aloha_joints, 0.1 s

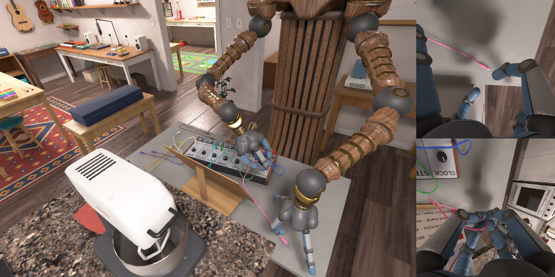R joints 29 58 -79 89 82 -73 -1, 690 82 221, -8 57 -82, 61 68 41, 4, tips 0 -12 177, 14 0 179, -1 12 178, -10 0 178. L joints 31 70 -94 55 79 -74 -20, 841 262 93, 0 -7 -100, -71 70 -5, 44, tips 0 32 163, 146 0 157, 0 -31 163, -144 0 160. Torso joints 430. Base. Camera 1343 325 879, -62 -51 -59, -58 81 -9
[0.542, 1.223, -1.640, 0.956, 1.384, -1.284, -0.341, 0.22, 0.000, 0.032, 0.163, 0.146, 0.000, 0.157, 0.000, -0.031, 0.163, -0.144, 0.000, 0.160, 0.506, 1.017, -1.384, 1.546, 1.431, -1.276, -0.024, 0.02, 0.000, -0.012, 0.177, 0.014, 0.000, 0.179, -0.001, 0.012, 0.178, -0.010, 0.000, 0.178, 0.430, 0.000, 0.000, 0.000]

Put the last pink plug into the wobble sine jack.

[0.469, 1.207, -1.662, 0.865, 1.340, -1.265, -0.385, 0.22, 0.000, 0.032, 0.162, 0.146, 0.000, 0.158, 0.000, -0.031, 0.163, -0.147, 0.000, 0.157, 0.506, 1.017, -1.385, 1.549, 1.431, -1.275, -0.023, 0.00, 0.000, 0.015, 0.157, -0.030, 0.002, 0.143, 0.002, -0.029, 0.145, 0.031, 0.001, 0.143, 0.430, 0.000, 0.000, 0.000]
